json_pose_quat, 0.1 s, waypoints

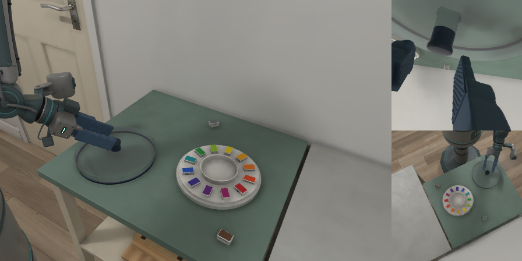R 433 -168 853, 44 -67 -59, 84 54 1, 47. Base. Camera -150 -476 1336, 79 9 -60, 14 -99 4
{"arm": {"position": [0.433, -0.168, 0.853], "rotation": [0.397, 0.427, 0.784, -0.212], "gripper": 0.047}, "base": [0.000, 0.000, 0.000]}

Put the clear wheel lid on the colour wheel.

{"arm": {"position": [0.437, -0.184, 0.837], "rotation": [0.396, 0.426, 0.786, -0.211]}, "base": [0.001, 0.000, 0.000]}
